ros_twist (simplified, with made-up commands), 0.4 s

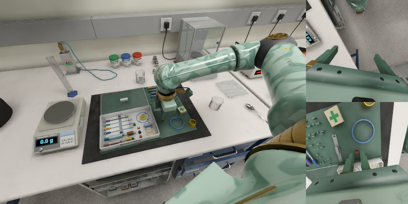R 412 -269 54, 0 0 -100, -95 30 0, 20. L 342 382 237, 0 -1 -100, -57 82 0, 110. Base. Camera 149 -43 507, 57 -37 -73, -54 -84 0

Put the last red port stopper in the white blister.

right_twist: {linear: {x: 0.000, y: -0.002, z: -0.051}, angular: {x: 0.00, y: 0.00, z: 0.00}}
right_gripper: {position: 0.020}
left_twist: {linear: {x: 0.000, y: 0.000, z: 0.000}, angular: {x: 0.00, y: 0.00, z: 0.00}}
left_gripper: {position: 0.110}
cmd_vel: {linear: {x: 0.000, y: 0.000}, angular: {z: 0.000}}
